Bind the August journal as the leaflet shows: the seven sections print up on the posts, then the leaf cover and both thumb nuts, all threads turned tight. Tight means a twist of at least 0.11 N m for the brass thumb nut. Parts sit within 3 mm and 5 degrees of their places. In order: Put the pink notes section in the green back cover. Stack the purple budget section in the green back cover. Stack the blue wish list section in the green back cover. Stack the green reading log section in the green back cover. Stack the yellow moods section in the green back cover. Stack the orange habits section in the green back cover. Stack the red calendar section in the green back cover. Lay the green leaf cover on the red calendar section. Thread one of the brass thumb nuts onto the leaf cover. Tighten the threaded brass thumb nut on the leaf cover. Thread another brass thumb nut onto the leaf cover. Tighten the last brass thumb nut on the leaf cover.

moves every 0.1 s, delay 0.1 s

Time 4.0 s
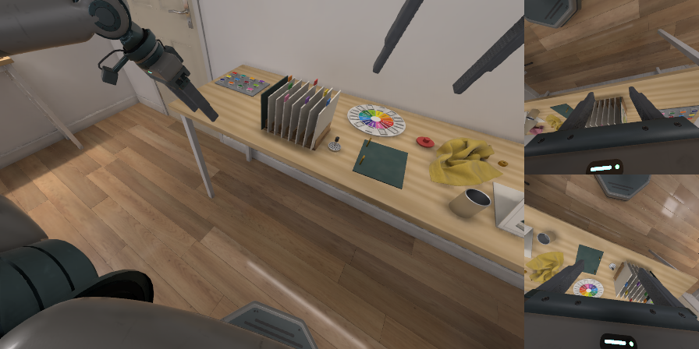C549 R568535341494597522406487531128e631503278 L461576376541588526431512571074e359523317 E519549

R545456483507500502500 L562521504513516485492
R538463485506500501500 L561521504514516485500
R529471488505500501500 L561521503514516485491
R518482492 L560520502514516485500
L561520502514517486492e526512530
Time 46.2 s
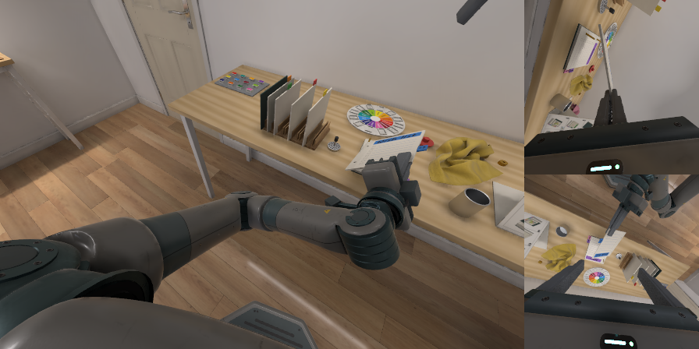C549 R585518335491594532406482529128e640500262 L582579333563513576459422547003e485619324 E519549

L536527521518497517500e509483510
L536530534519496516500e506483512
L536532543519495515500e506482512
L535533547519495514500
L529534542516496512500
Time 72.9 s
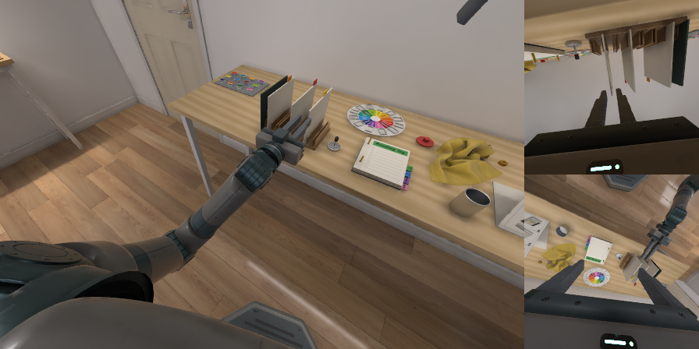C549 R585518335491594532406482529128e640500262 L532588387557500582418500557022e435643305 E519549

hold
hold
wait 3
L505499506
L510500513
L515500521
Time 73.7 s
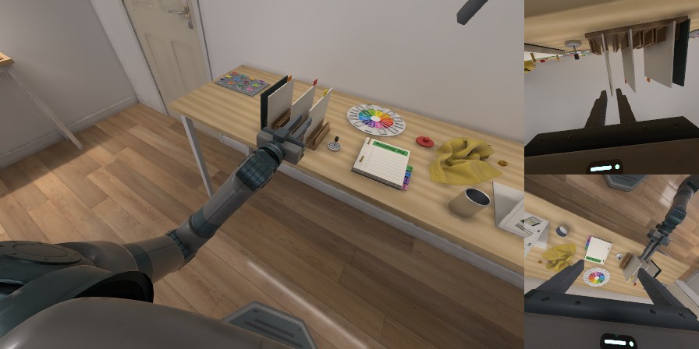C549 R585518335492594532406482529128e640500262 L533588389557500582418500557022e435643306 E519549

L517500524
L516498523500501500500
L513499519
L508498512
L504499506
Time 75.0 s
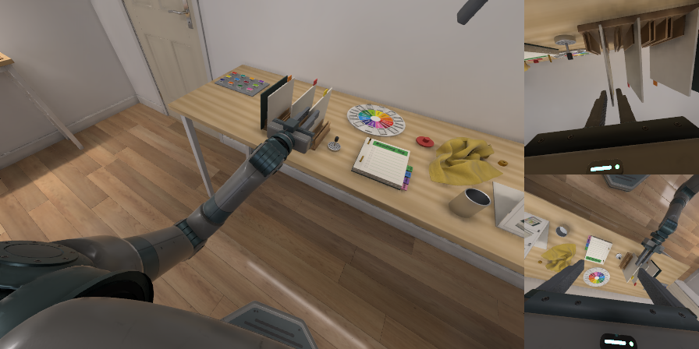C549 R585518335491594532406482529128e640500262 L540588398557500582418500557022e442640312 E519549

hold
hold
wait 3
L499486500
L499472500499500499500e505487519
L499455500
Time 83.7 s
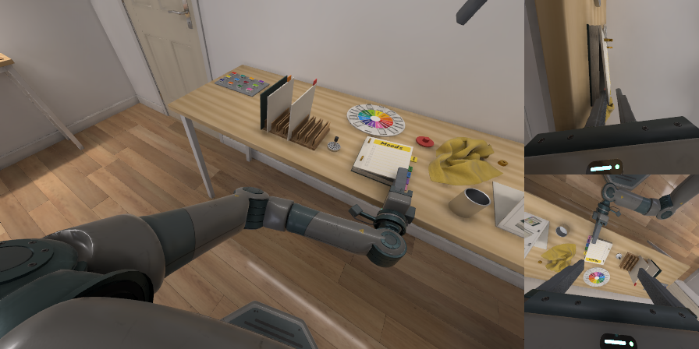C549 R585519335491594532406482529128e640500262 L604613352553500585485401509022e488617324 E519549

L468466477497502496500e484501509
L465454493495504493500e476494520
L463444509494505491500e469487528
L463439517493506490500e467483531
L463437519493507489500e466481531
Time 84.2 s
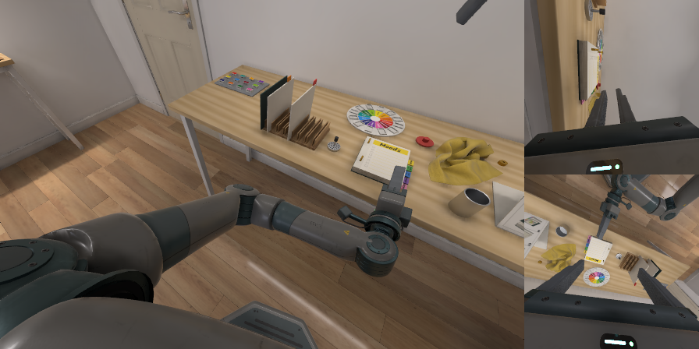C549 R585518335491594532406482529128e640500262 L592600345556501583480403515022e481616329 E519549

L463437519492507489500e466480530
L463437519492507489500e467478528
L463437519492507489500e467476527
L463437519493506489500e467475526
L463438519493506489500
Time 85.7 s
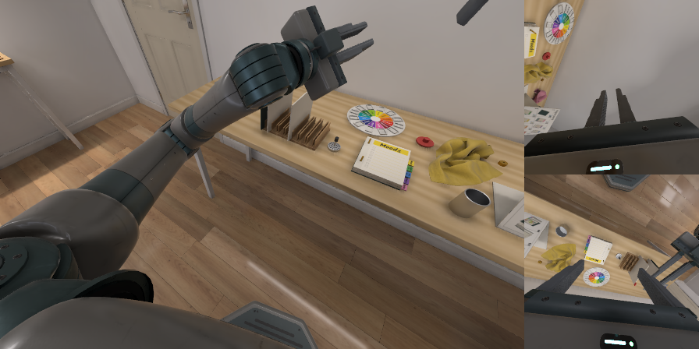C549 R585519335491594532406482529128e640501262 L548525370578497563453431555022e439583356 E519549

L447504530487499485500
L451528529487497486500
L458548526487495487500
L462557523488493489500
L464562521489492490500
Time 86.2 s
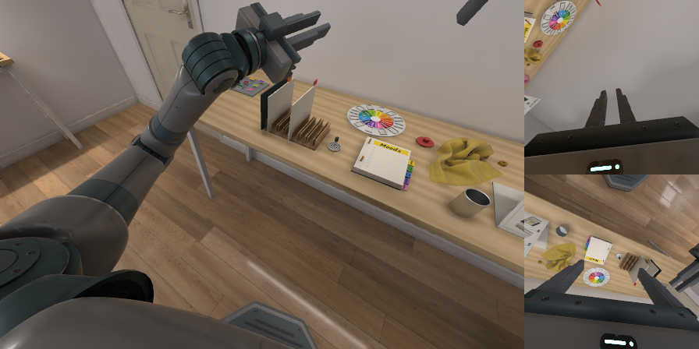C549 R585519335491594532406482529128e640501262 L530525381577493564442451565022e421594350 E519549

L465563521489492490500
L466564521489492490500
L466564521489492490500
L465564521489492491500
L465564521489492491500
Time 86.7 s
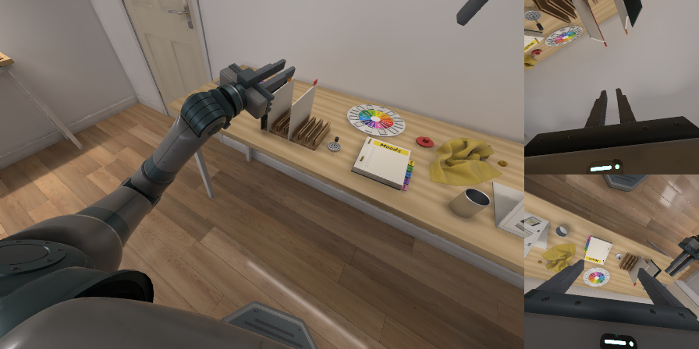C549 R585519335491594532406482529128e640501262 L514553391568494573429473565022e409617331 E519549

L465564521489492491500
L466564521489493490500
L471559522490493491500
L477552523491494492500
L491535525494495495500
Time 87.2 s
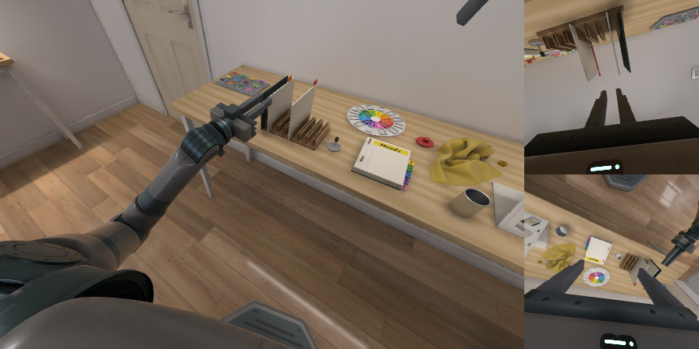C549 R585519335491594532406482529128e640501262 L501579400560498580420493560022e402631310 E519549

L502519525
L507507518
hold
hold
hold
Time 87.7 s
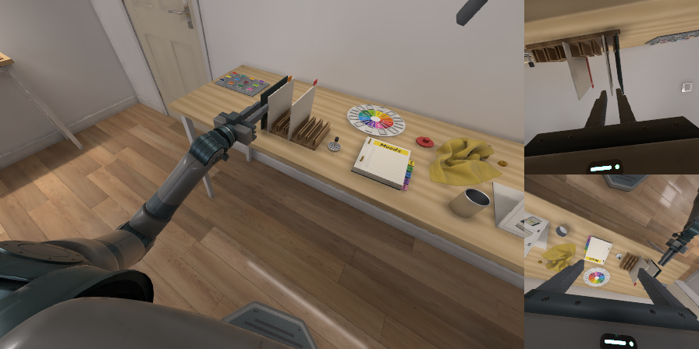C549 R585519335492594532406482529128e640501262 L500589409557499582418500557022e406635307 E519549

hold
hold
L505498507
L510498515499500500500
L515497522
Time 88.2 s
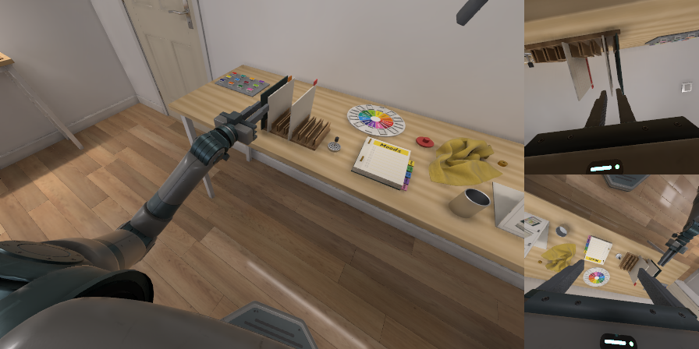C549 R585519335492594532406482529128e640501262 L500589409556499583417500556022e407635308 E519549

L518498525
L518498524
L515498521
L510499513e507493514
L505498506e502495509
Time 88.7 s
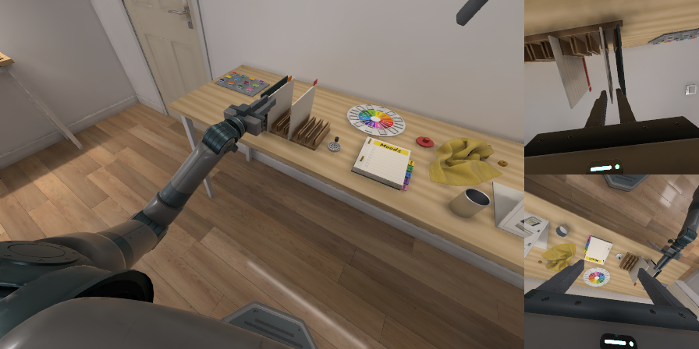C549 R585519335492594532406482529128e640501262 L507588419556500583417500556022e414633315 E519549

Le499497504
hold
hold
L500499499500501500478
hold
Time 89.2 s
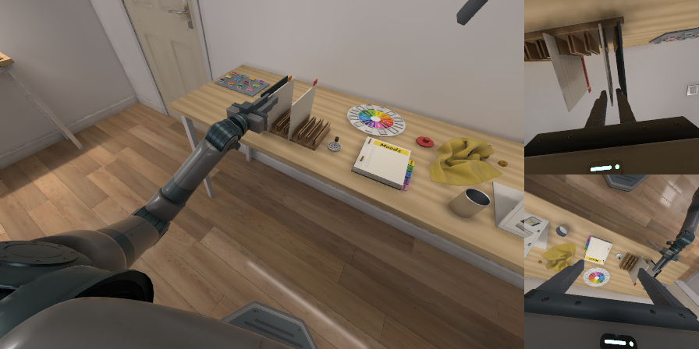C549 R585518335492594532406482529128e640500262 L508588421556500583417500556022e415631317 E519549

hold
L499499499500500500500
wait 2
L498486496
L496472493
L494455490
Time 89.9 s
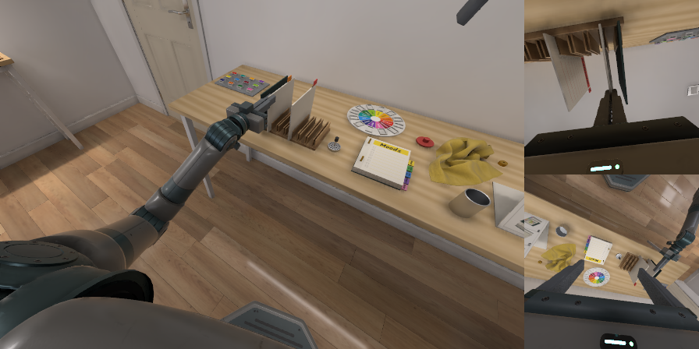C549 R585519335492594532406482529128e640500262 L508588421557501582418500557003e414631318 E519549

L493446489
L493437489
L493432489501500500500
L493428489
L493427489
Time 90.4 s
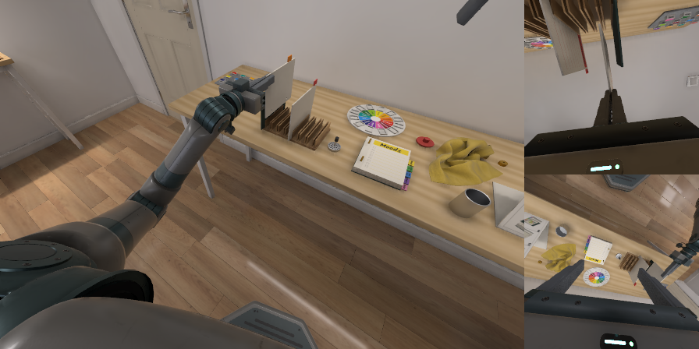C549 R585519335492594532406482529128e640500262 L505566417557501582418500557003e413622328 E519549

L493427489
L493427489
L497430486502500501500
L504439482503501503500
L519468475506502508500
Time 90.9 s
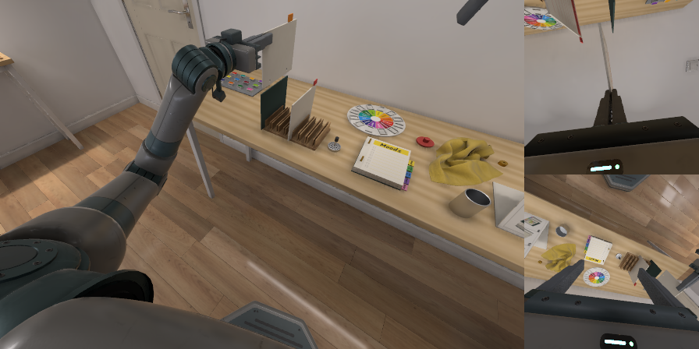C549 R585519335492594532406482529128e640500262 L503537413557500582418500557003e416604343 E519549

L534498468509503513500
L546521463512503516500
L550530462512503517500
L552533460512504518500
L551534460512504518500
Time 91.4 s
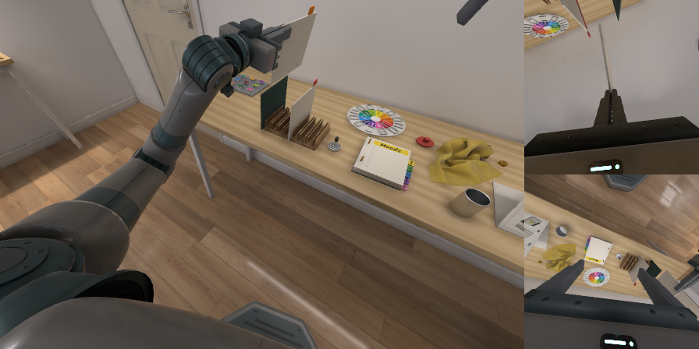C549 R585519335492595532406482529128e640500262 L516535401559501581421479558003e423600347 E519549

L552534460512504519500
L551534460512504518500
L551534461512504518500
L551535461512504518500e533506498
L551535460512504519500
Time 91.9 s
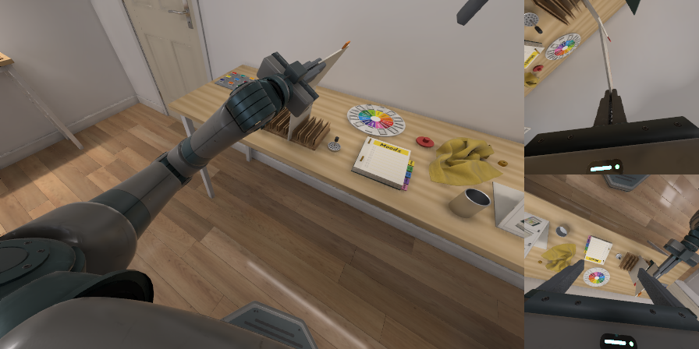C549 R585519335492594532406482529128e640500262 L537549385562503578433450555003e435604346 E519549

L551535461512504519500
L551534461512504519500
L551534461512504518500
L551534461512504518500e542502494
L550535460512504518500e542500493
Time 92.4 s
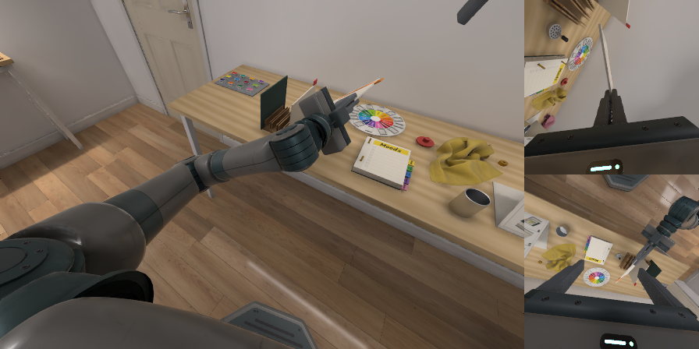C549 R585518335492594532406482529128e640500262 L558564370565507576452426547003e450607345 E519549

L550535461512504519500e543498493
L550535461512504519500e545498490
L550535461512504518500e546497489
L550535462512503518500e547496487
L551536467513502517500e547496485
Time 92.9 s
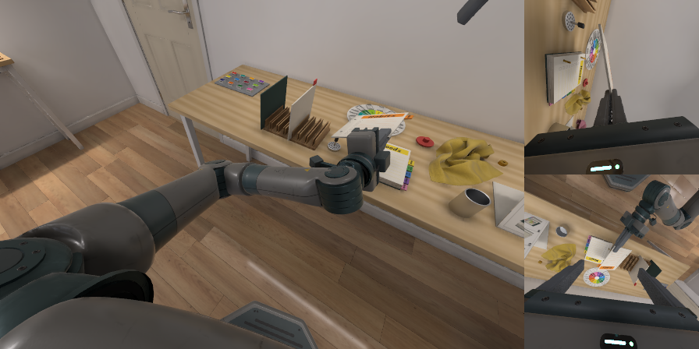C549 R585518335492594532406482529128e640500262 L580579354566511575476409535003e468607341 E519549

L551536474514500516500e547497482
L549536492515495511500e544499479
L544534510515491506500
L533532523513490501500
L522532526510490498500
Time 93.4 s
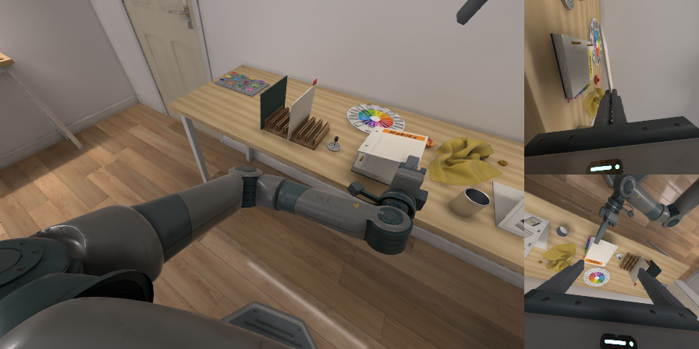C549 R585518335492594532406482529128e640500262 L600594347561508579494401515003e487606334 E519549

L511532519
L504530510
L500521504
hold
hold
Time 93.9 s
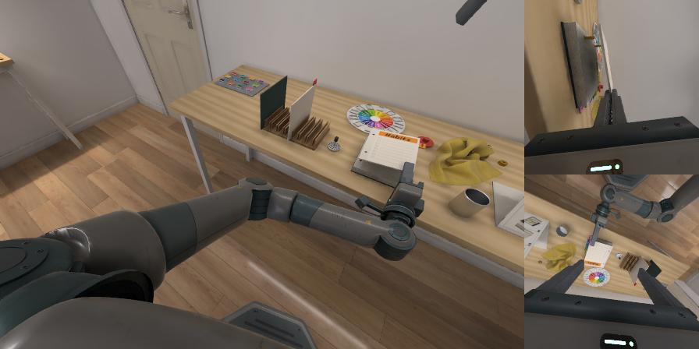C549 R585519335491594532406482529128e640500262 L606607354553500584491401506003e491611327 E519549

hold
hold
L499499500501499500500
hold
hold
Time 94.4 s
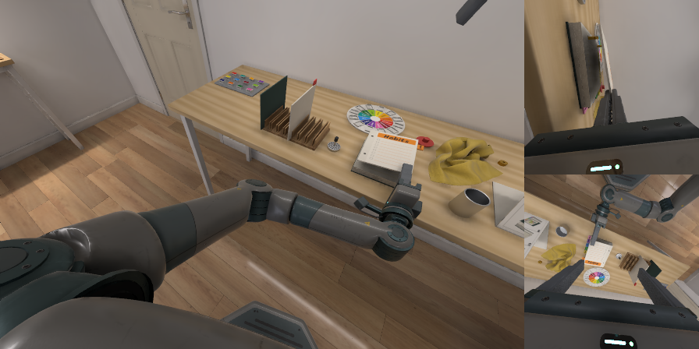C549 R585519335491594532406482529128e640500262 L607608354553500585491401506003e491611327 E519549

hold
L498499499
L497501499
L497503499e498499502
L497505499
L498504499
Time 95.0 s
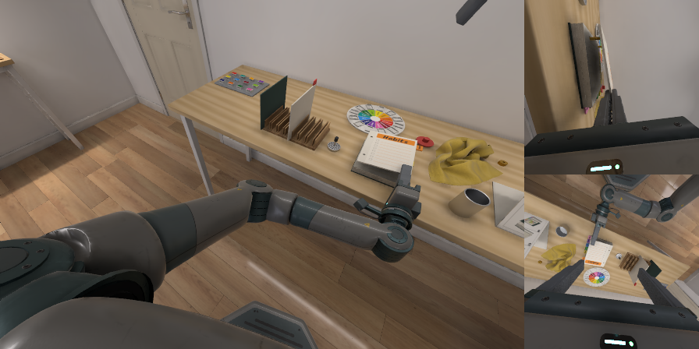C549 R585519335491594532406482529128e640500262 L606609354553500585491401506003e491612327 E519549

L499503499
L500501499
hold
L499499500
hold
L498499501
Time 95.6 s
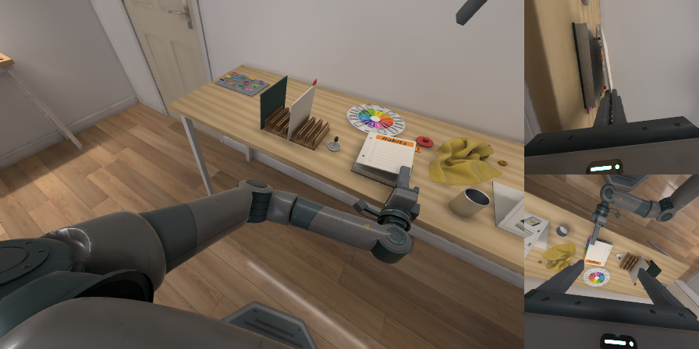C549 R585519335491594532406482529128e640500262 L606610354553500585491401505003e491612327 E519549

L497499500
hold
L497498498
L498498498
L499498498
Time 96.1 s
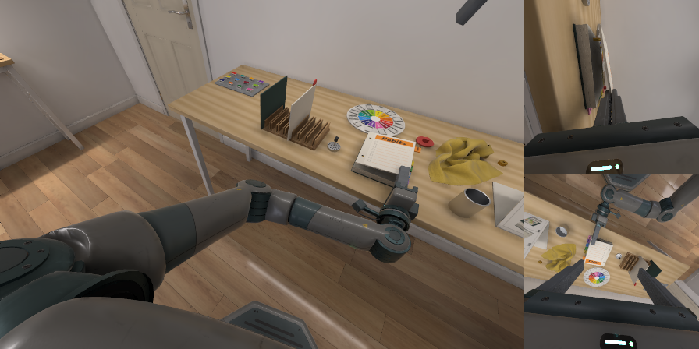C549 R585519335491594532406482529128e640500262 L606610354553500585491401506003e491612327 E519549

L500499498
L501501499
L500502500
L500503501
L499503501
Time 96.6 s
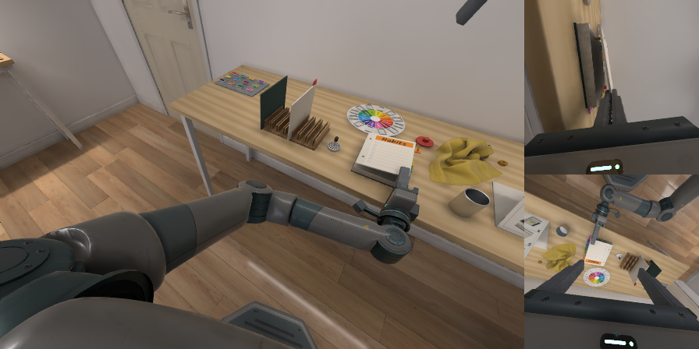C549 R585519335491594532406482529128e640500262 L606611354553500585491401505003e491612327 E519549

L498503500
L497502500
hold
L498500499
hold
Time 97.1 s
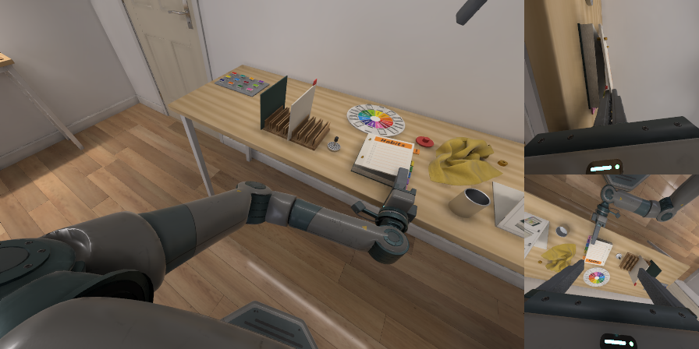C549 R585519335491594532406482529128e640500262 L606612354553500585491401505003e490613326 E519549

L499499498
L500499499
L500500499
L499501500
L499502500
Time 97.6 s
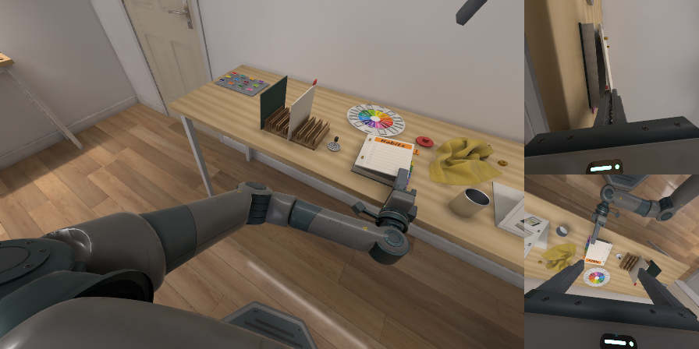C549 R585519335491594532406482529128e640500262 L606613354553500585491401506003e491613326 E519549

L499503500
hold
L499501499
hold
hold
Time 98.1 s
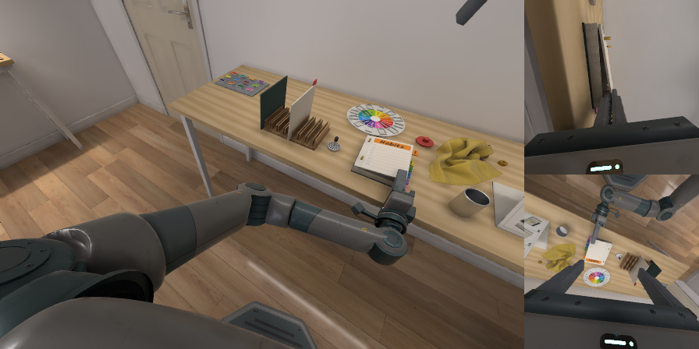C549 R585519335491594532406482529128e640500262 L606614354553500585491401506003e491613326 E519549

hold
L498495500499500498500
L498492500497500496519
L497491500497500495500
L499492498497500495500
L505495490
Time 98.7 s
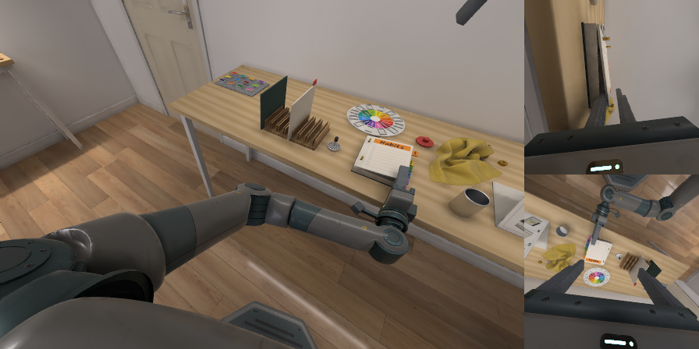C549 R585519335491594532406482529128e640500262 L606612354553500585487401508022e490614326 E519549

L511495480
L508492470500500498500e516501488
L500485466499500498500
L487470476497501494500
L476455491494501490500
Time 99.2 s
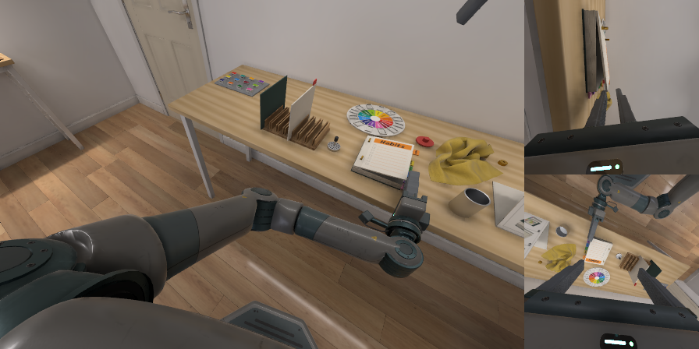C549 R585518335491594532406482529128e639500262 L608609345553500585484402510022e494614322 E519549

L469445507491501486500e481493519
L466441516490501485500e479490523
L467439520490501484500e479489523
L467439521490501483500e480490521
L467439521490502483500e482490519
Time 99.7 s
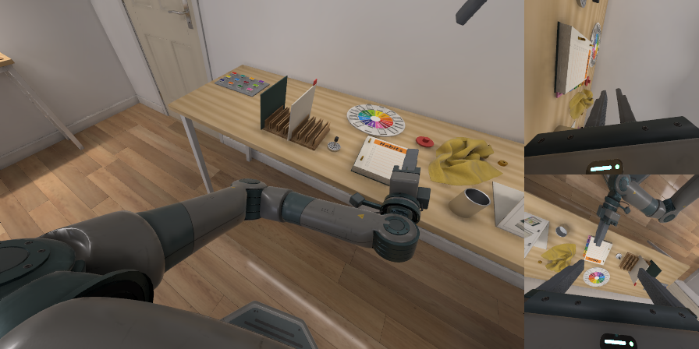C549 R585519335491594532406482529128e640500262 L596587349555501584467409523022e488612329 E519549

L467439521490502483500e484489518
L466438521490501483500e486488517
L466438521490501482500e489486515
L466439521489501482500e490486514
L467439521489501483500e493484514
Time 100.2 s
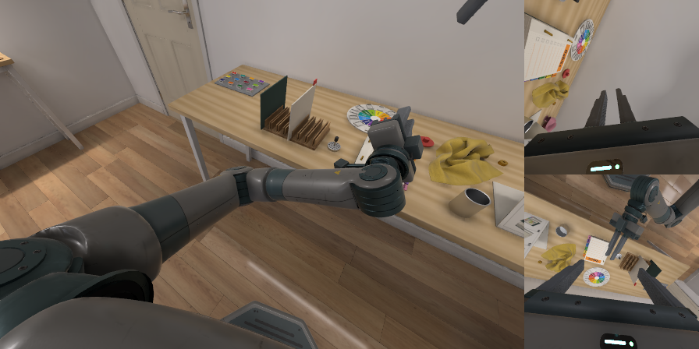C549 R585518335491594532406482529128e640500262 L583563358557500582447424537022e482607336 E519549

L467439520490501483500e495483513
L467439520490501483500e496482513
L466439521490501483500
L464441522489502483500
L460448523489502482500
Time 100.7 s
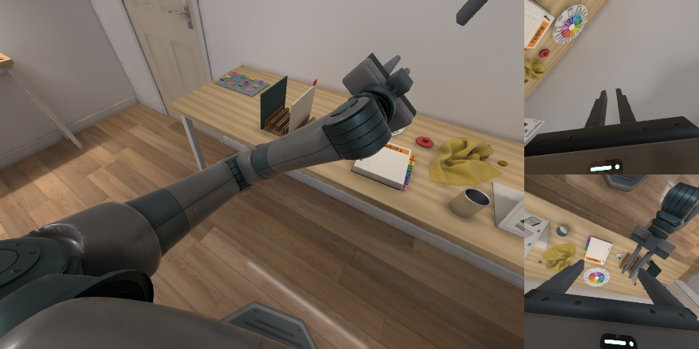C549 R585519335491594532406482529128e640500262 L570539366559500581432445549022e480600341 E519549

L454460525488501481500
L450485525488500482500
L448510524489500484500
L451533520492499487500e454546486
L455547517494499490500
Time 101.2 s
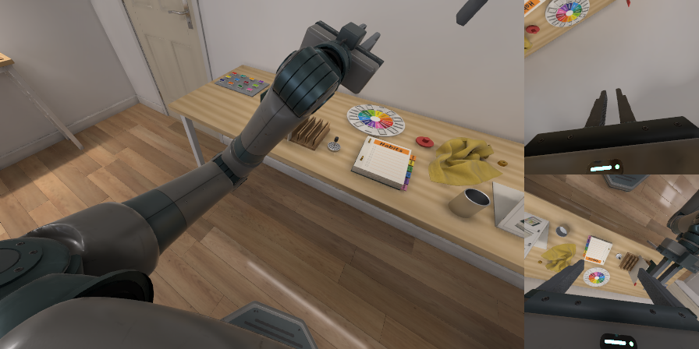C549 R585519335491594532406482529128e640500262 L552530377560499580423472557022e474601343 E519549

L459555514495499492500
L461558512495499494500
L463559511495499494500
L463559512495498494500
L463560512495498494500
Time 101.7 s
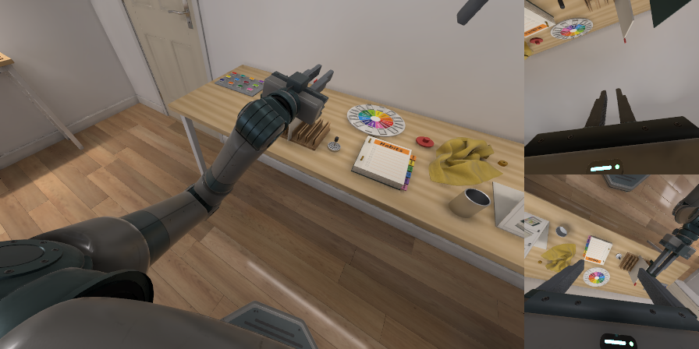C549 R585519335491594532406482529128e640500262 L536553383559499581420485558022e452622333 E519549

L463560512495499494500
L463560512495499494500e442531453
L463559512496499494500e445526453
L468554514496499495500
L476548517496499496500
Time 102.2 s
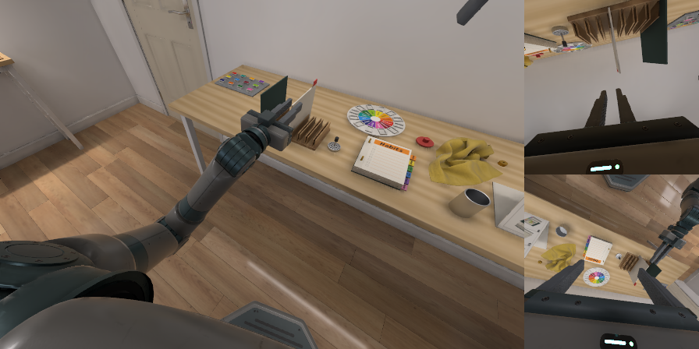C549 R585519335491594532406482529128e640500262 L521577388558499582418496558022e429637314 E519549

L490532521
L502518522
L506506516500500499500
hold
hold
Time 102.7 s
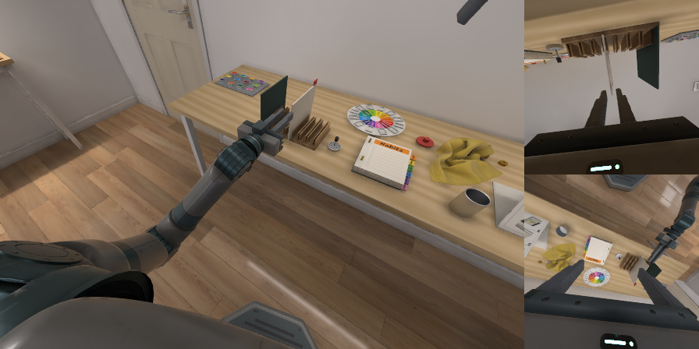C549 R585518335492594532406482529128e640500262 L519588396557500582418500557022e423640307 E519549

L500498500
hold
hold
L505499507
L510499514
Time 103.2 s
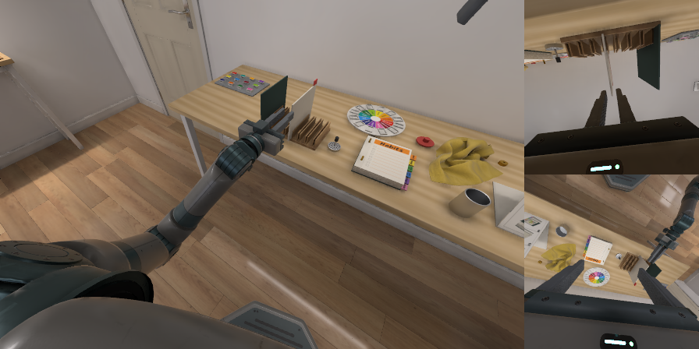C549 R585518335492594532406482529128e640500262 L519588397557500582418500557022e423640307 E519549

L515499521499499500500
L517500523
L516499523
L513499519
L508499513
